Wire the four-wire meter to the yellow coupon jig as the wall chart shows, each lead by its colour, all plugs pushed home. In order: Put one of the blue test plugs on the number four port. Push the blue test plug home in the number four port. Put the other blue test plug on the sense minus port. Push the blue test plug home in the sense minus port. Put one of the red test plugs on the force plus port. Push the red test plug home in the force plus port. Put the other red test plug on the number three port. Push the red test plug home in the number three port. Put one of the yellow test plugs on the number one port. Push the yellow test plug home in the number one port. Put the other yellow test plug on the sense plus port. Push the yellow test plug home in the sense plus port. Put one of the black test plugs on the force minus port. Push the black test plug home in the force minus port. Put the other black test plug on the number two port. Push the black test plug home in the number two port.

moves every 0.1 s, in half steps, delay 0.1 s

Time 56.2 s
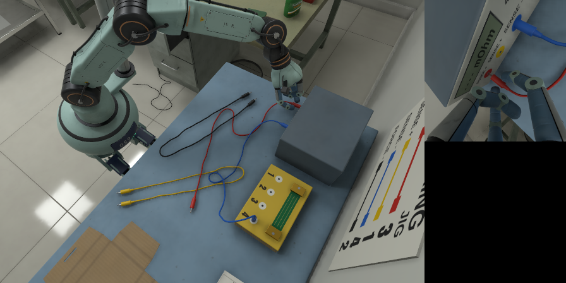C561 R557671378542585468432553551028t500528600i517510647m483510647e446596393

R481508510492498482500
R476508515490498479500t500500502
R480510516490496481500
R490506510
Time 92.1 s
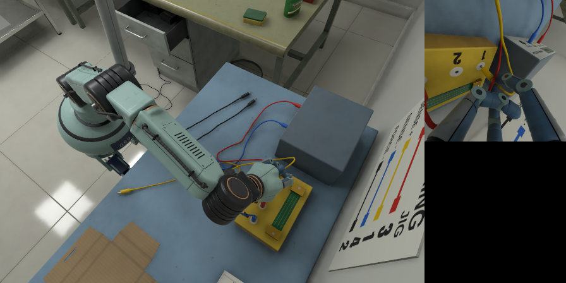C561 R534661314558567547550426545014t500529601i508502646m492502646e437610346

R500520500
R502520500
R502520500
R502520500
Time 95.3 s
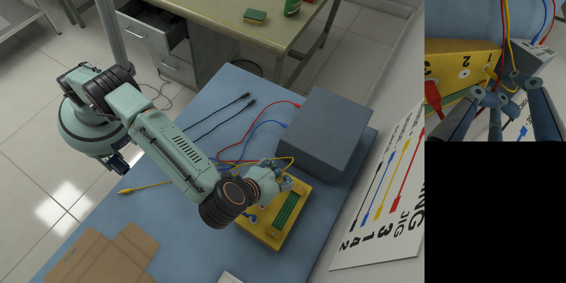C561 R530661312557568547551426545028t500528602i517509646m483510646e436610345

R421404488492504529500
R406418499490506537500
R390440504487508542500
R378466504484508544500
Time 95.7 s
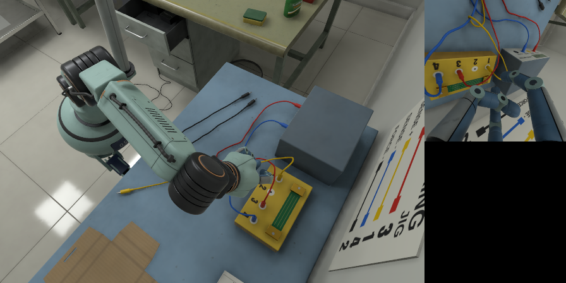C561 R511643310542582539568443546028t500528602i517509646m483510646e429600349

R372482506483510547500
R370492506481512549500
R370496506478512551500
R367496507476512552500
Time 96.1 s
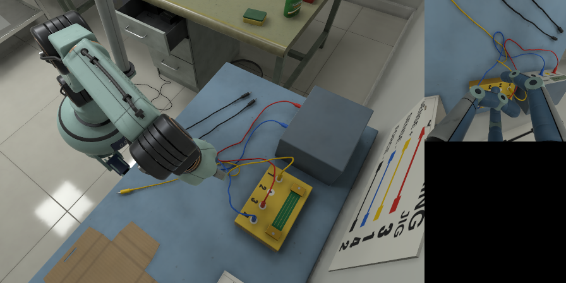C561 R483640311514596525586476544028t500528602i517509646m483510646e419586359

R371498508477512550500
R370506506475512550500
R376528505473512547500
R386552507474512543500
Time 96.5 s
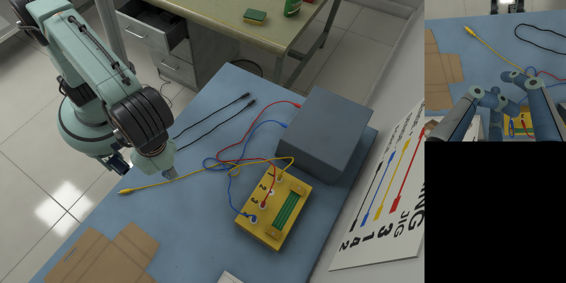C561 R453641312481598507592515536028t500528602i517509646m483510646e410577371

R408582506475510539500
R431606507475508538500
R454608506479506530500
R469594503485506521500
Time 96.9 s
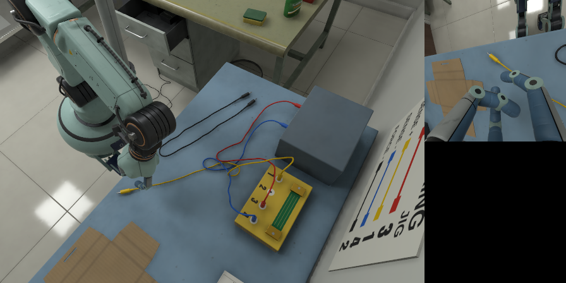C561 R434660313454589493586546523028t500528602i517509646m483510646e406574376

R483568502491504512500
R493544503494500507500
R500520502
R500504500500500500500
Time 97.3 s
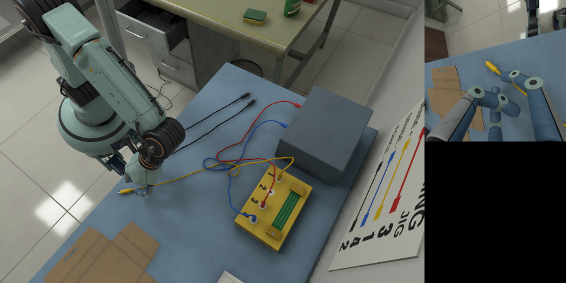C561 R431673313447584488582555518028t500528602i517509646m483510646e411577373

R500500500
hold
R498500500
R488504497
R476506497
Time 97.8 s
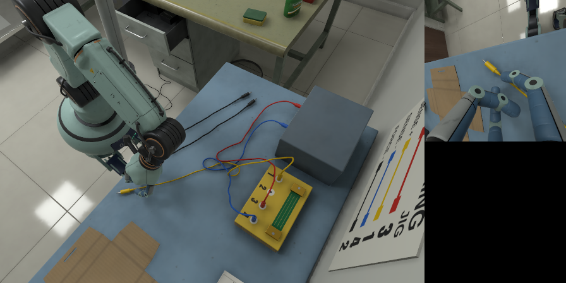C561 R430673313447584489582555518028t500528602i517509646m483510646e411577373

R470508497
R472510496498500498500
R480518498
R486524499500500500500
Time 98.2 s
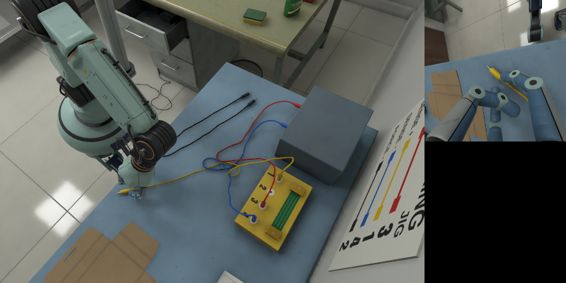C561 R425675312447584488582554518028t500528602i517509646m483510646e409576373

R492518498
hold
hold
hold
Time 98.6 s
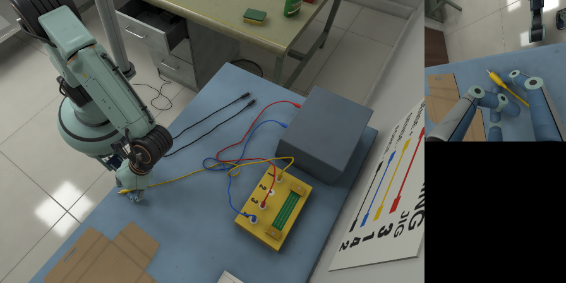C561 R423678312447584488582554518028t500528602i517509646m483510646e409576373

Ri491495501m508495501
hold
Ri491495500m509495500
Ri494497498m506496498
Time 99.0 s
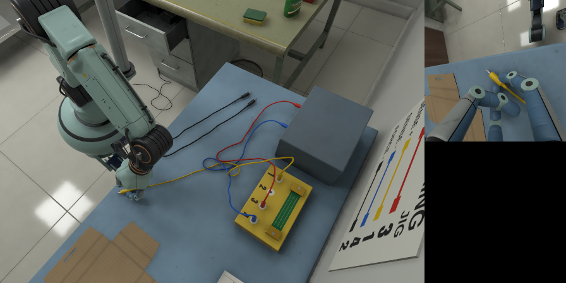C561 R423678312447584488582554518021t500528602i512506648m488507648e409576373

Ri491497496m510495496
Ri489497494m513494494
Ri487497493m515495493
Ri485498493m516497493
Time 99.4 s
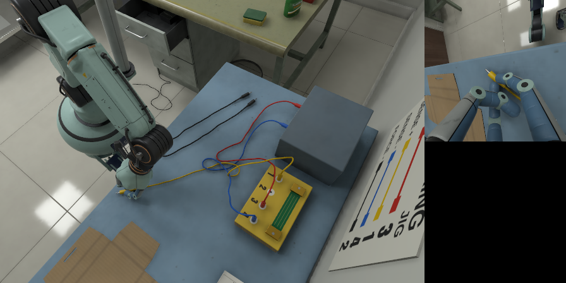C561 R423678312447584488582554518015t500528602i509504647m491503647e409576373

Ri484499492m517499491
Ri482499491m518502491
hold
hold
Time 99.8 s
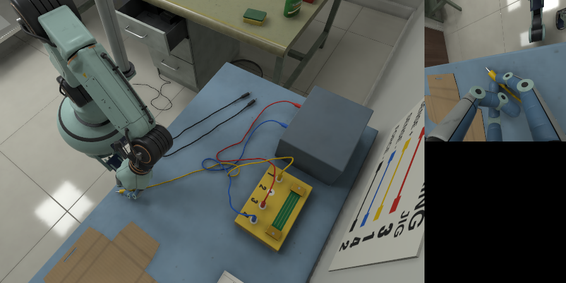C561 R423678312447584488582554518015t500528602i509504647m491502647e409576373

Ri492497494m508498494
Rt500500498i488495492m511497493
hold
Ri489497494m511499495
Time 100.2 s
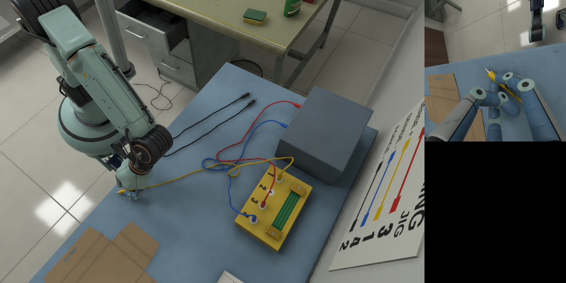C561 R423678312447584488582554518015t500528602i509503646m491502646e409576373

hold
Rm510499494
Rt500500501i489497493
hold
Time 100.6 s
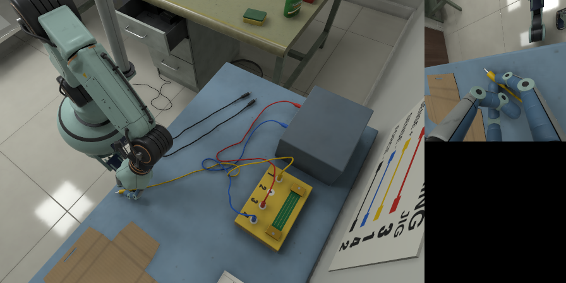C561 R423678312447584488582554518015t500528600i509502646m491501646e409576373

hold
hold
R502482500
R503456503498504500500
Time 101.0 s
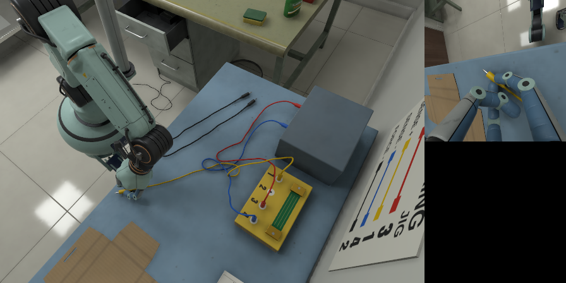C561 R423678312447584488582554518015t500528602i509501645m490501645e409576373

R516424510493516492500
R529400519487528487500
R541386526482540482500
R546386531480550477500
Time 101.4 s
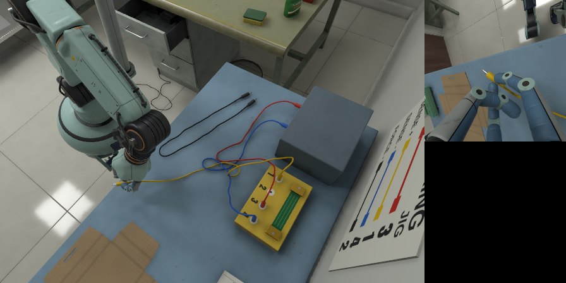C561 R427663314451586489586550506015t500528601i509501645m490501645e404573379

R548394531482554478500
R548398531482556478500
R548404531485558476500
R547410529487558477500
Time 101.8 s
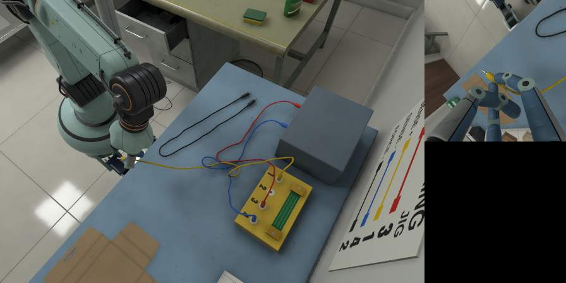C561 R437639321463593493588532464015t500528601i509501645m490501645e398570385

R545416527490558479500
R547416529492558480500
R547422529492558480500
R549426529494560480500
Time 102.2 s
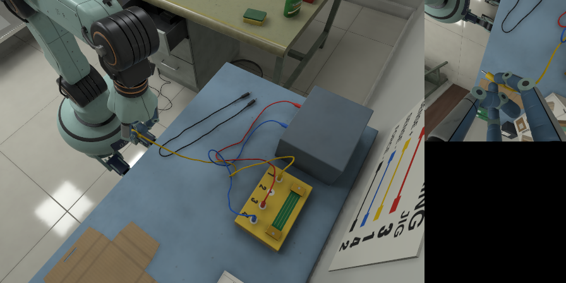C561 R448620328477597497568514428015t500528601i509501645m490501645e397570386

R553430530499562479500
R555436531500560482500
R558442533502562482500
R562456536504560482500
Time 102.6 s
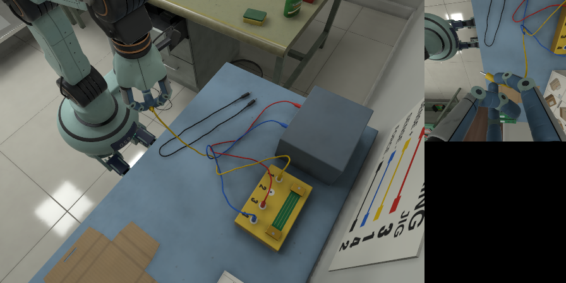C561 R460604335491600501530504405015t500528601i510500645m491502645e400571383

R567476540506558483500
R570498542508558483500
R569518540510558484500
R567534540512560484500
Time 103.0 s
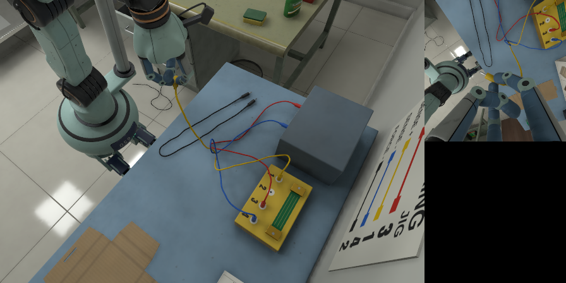C561 R474598344505600505486506401015t500528602i510500645m491502645e405572382

R565546537516560485500
R564550537518560485500
R562554534518560485500
R560558534520560486500
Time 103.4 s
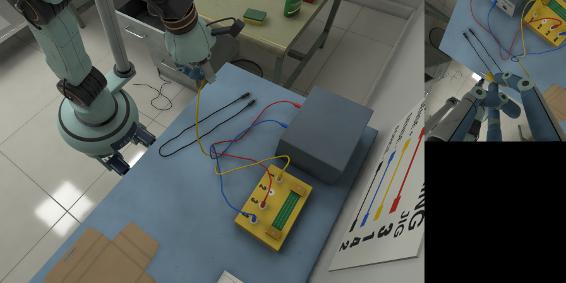C561 R489607352519598510446519418015t500528601i509500645m491502645e404572383

R556562533521558486500
R556566533523558487500
R556566533527556488500
R557568531529554490500
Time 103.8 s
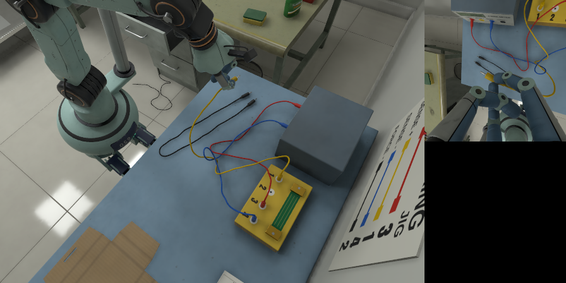C561 R503620359533593514419536454015t500528601i509500645m491502645e403571384

R557572531531554490500
R556576533531554490500
R558582535533554491500
R558584533535552491500
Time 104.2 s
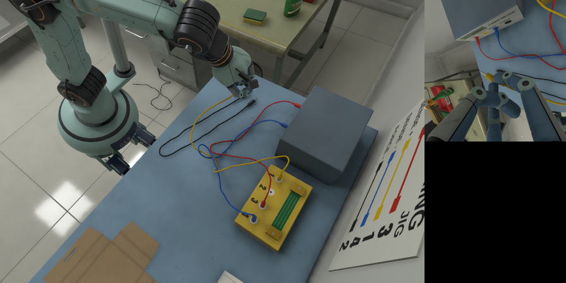C561 R516635367546587518412547499015t500528601i510500645m491502645e406572384

R557592531537550492500
R555600531539548492500
R548606525539546492500
R540604513534540493500
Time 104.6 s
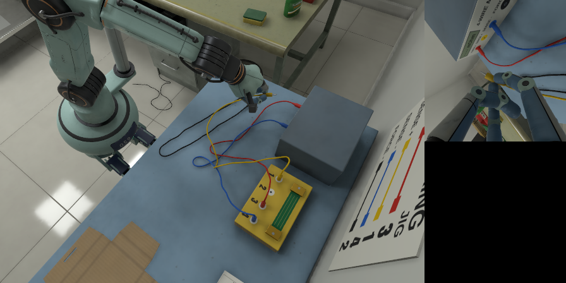C561 R529654374558578522423545544015t500528601i510500645m490502645e414576382

R546586494531534497500
R554560477525526497500
R545534473515516497500
R527512479
